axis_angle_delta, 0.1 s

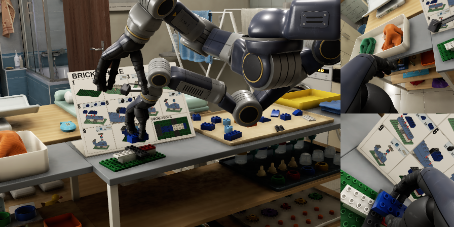R 572 97 84, -1 0 -100, 95 -30 -1, 26, tips 16 26 124, 24 67 125, 6 67 125, -10 43 56, -22 42 51. L 400 335 291, 0 0 -100, -100 0 0, 96, tips 15 12 123, 21 -106 124, 4 -106 125, -13 -107 122, -28 -104 102. Base. Camera -277 1101 487, 56 -79 -25, -82 -57 -3

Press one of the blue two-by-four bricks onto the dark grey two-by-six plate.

right position: 0.2 1.0 -0.3; rotation: 0.09 -0.48 0.87 0.7; gripper: 1.1; thumb: 0.2 2.5 -0.8; index: -0.2 -1.3 -0.4; middle: -0.1 -1.2 -0.4; ring: 0.0 0.0 0.0; little: 0.1 -0.1 0.0
left position: 0.0 0.0 0.0
base: 0.0 0.0 0.0
